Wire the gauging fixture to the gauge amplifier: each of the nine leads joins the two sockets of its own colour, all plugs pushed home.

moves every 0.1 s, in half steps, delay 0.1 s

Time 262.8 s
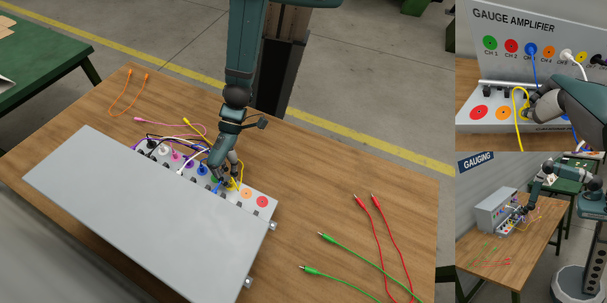C556 R506641320530586460421499439000t515537624i516558626m507545564e521515391

R497494503500502500500t500491500i493507499m499499509
R493486513t500492501i496506500
R490474520500504500500t500492500i498507500
R489464524t500496500
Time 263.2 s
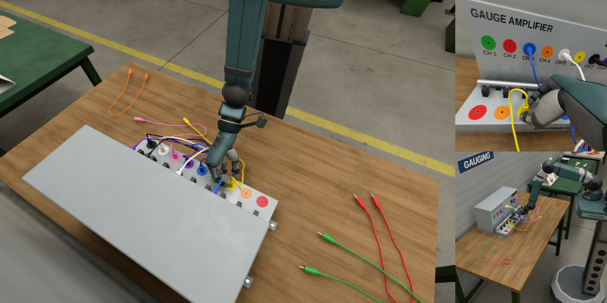C556 R505640321530587460420500439010t515529624i516564625m506543574e520514391

R496452533500502500500i500503500
R505444536500502500500
R509446535
R508458527
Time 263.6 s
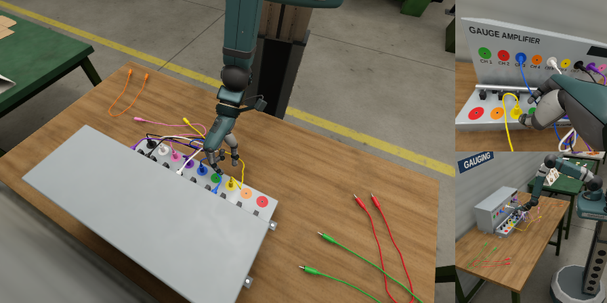C556 R504631328529587459419500441016t515525624i515569625m506543575e520504395

R505476515
hold
R502500499
hold
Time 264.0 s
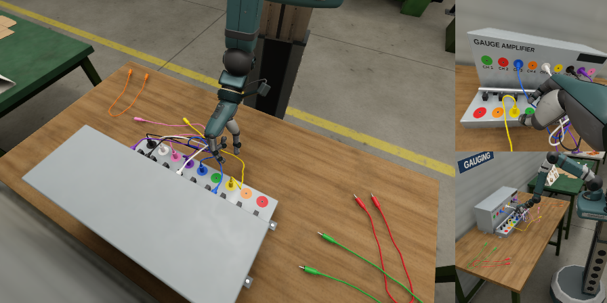C556 R505625332529587459419500441016t515525624i515569625m506543575e521497398

hold
hold
R490500516503502501500t500504500i500498500
R479500532503502503500t501512498i501490498m500500498
R466498553504504505500t500505499i500496499m500500499
